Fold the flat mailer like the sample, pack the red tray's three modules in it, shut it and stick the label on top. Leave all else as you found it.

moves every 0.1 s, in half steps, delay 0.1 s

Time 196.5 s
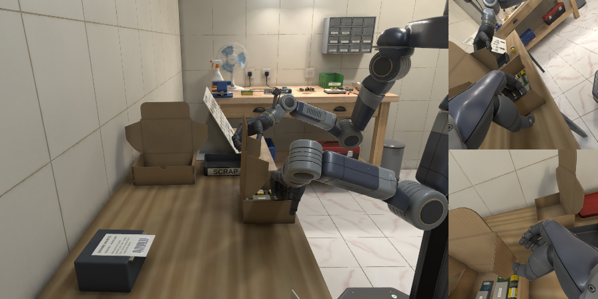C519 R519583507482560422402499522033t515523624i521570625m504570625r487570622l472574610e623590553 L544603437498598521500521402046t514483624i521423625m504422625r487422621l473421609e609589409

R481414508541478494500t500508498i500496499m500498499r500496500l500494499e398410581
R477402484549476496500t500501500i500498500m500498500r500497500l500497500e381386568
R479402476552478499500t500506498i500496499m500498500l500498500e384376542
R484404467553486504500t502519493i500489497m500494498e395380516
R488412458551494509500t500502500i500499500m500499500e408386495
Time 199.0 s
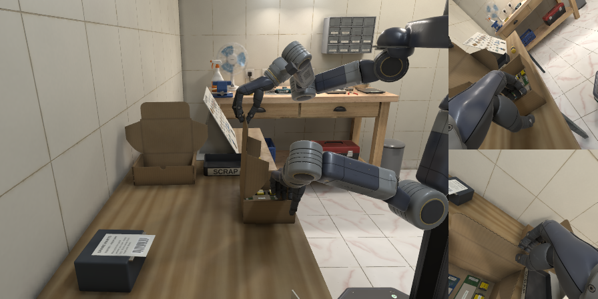C519 R516556485479598495402479500001t515538625i521555625m504554626r487554623l472555609e575543556 L544603437498598522500522402046t514483624i521422626m504422625r487422621l473421609e609589409

Rt502518493i499494497m501496497r501496498l500496500
Rt504534485i499488493m501492496l500497500
Rt506543476i498482490m501489495r500495498 Lm499495505
Rt506540477i499481490m501488494r501494497
R498500499499500504500i498480490r501492496
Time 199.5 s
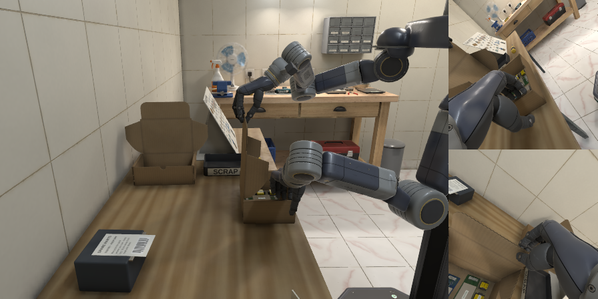C519 R516556485480598495402480499000t515542624i522554625m504554626r487554622l472550609e575543556 L544603437498598522500522402046t514483624i521422626m504422625r487422621l473421609e609589409

R496504501499500518500t505538478m500487493e510510515
R498506501499502535500
R510510501499502545500 Lm498496505
R522512502499502549500
R526516503499502549500e537546524
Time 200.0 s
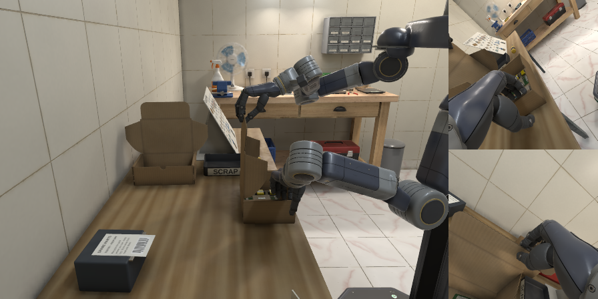C519 R516557485458591494409458499000t515542624i520554625m506554626r487555622l473550609e579548560 L544603437498598522500522402046t514483624i521422626m504422625r487422621l473421609e609589409

R524520502499502549500e540546523
R522524502497502549500t506536479i500478489m499486492e541548517 Lm499496505
R520528501498502547500e538546512
R518532503499502543500e535540507
R514534504500502541500r502489495e530534504
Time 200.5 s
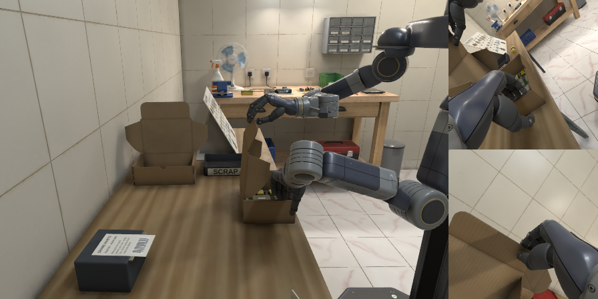C519 R522558485422562494438422500000t514543623i520555625m501554626r487556622l473550609e589560565 L544603437497598522500522402046t514483624i521422626m503422625r487422621l473421609e609589409

R510538503500502539500e523528498
R505542503499502535500e516524494 Lm500497505
R503542503499502529500e509518490
R501540502498502522500
R499538502498502516500t506535480
